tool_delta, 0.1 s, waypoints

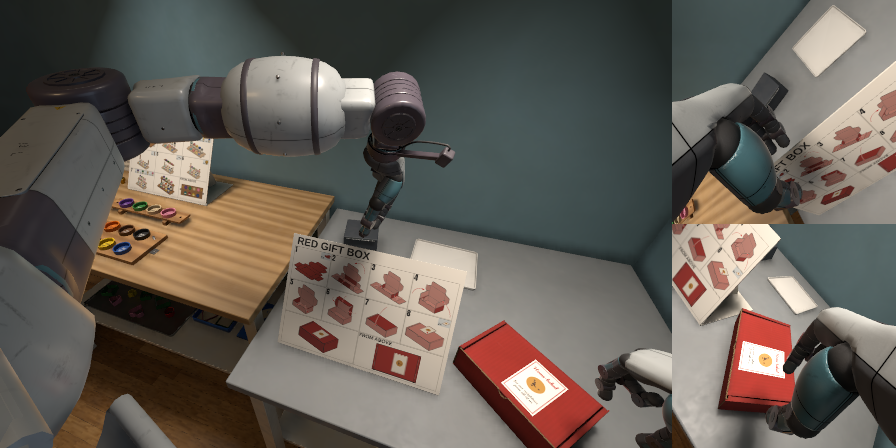R 460 532 221, 1 100 -1, -13 1 99, 31, tips 21 23 153, 22 93 154, 9 55 93. L 72 384 530, -34 91 -23, -32 -34 -88, 50, tips 21 -23 153, 29 -93 155, 6 -93 154. Base. Head 35 36. Camera 752, 0 59 81, 100 0 0

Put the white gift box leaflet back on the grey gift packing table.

R500500500500499499499t500500500i500500500m500500500 L474551493509505497501t500500500i500500500m500499500 B500500500 E499500
